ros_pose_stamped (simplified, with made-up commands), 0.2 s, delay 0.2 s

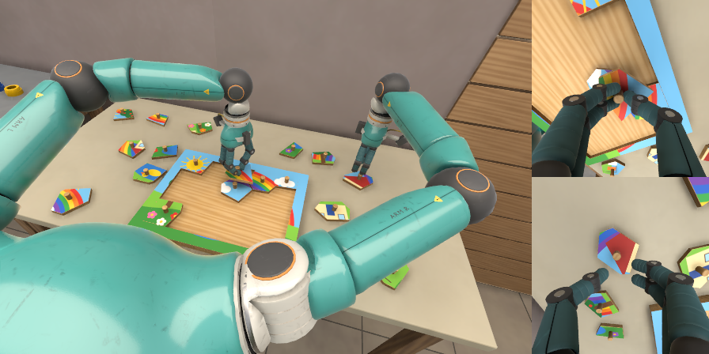R 551 -475 828, -1 0 -100, -94 35 1, 30, tips 0 -25 145, 12 23 146, -12 23 146. L 481 -122 836, -1 0 -100, 74 -67 -1, 2, tips 0 12 146, 12 -8 146, -12 -8 147. Base. Camera -40 -210 1325, 71 1 -70, 7 -100 6
right_pose: {position: {x: 0.5513, y: -0.4752, z: 0.8281}, orientation: {x: 0.569, y: -0.822, z: -0.003, w: 0.003}}
right_gripper: {position: 0.0302}
right_thumb: {thumb_x: 0.0000, thumb_y: -0.0246, thumb_z: 0.1453}
right_index: {index_x: 0.0115, index_y: 0.0229, index_z: 0.1465}
right_middle: {middle_x: -0.0115, middle_y: 0.0226, middle_z: 0.1462}
left_pose: {position: {x: 0.4805, y: -0.1219, z: 0.8365}, orientation: {x: -0.914, y: -0.405, z: 0.007, w: 0.002}}
left_gripper: {position: 0.0025}
left_thumb: {thumb_x: 0.0000, thumb_y: 0.0118, thumb_z: 0.1455}
left_index: {index_x: 0.0115, index_y: -0.0079, index_z: 0.1464}
left_middle: {middle_x: -0.0115, middle_y: -0.0075, middle_z: 0.1470}
base: {forward: 0.0000, left: 0.0000, turn_left: 0.000}

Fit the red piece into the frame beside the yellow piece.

right_pose: {position: {x: 0.5552, y: -0.4876, z: 0.8267}, orientation: {x: 0.580, y: -0.815, z: -0.003, w: 0.003}}
right_thumb: {thumb_x: 0.0000, thumb_y: -0.0254, thumb_z: 0.1453}
right_index: {index_x: 0.0115, index_y: 0.0225, index_z: 0.1465}
right_middle: {middle_x: -0.0115, middle_y: 0.0228, middle_z: 0.1461}
left_pose: {position: {x: 0.4507, y: -0.2185, z: 0.8348}, orientation: {x: -0.963, y: -0.271, z: 0.006, w: -0.001}}
left_gripper: {position: 0.0000}
left_thumb: {thumb_x: 0.0000, thumb_y: 0.0103, thumb_z: 0.1444}
left_index: {index_x: 0.0115, index_y: -0.0064, index_z: 0.1459}
left_middle: {middle_x: -0.0115, middle_y: -0.0057, middle_z: 0.1464}
base: {forward: -0.0001, left: -0.0002, turn_left: 0.000}
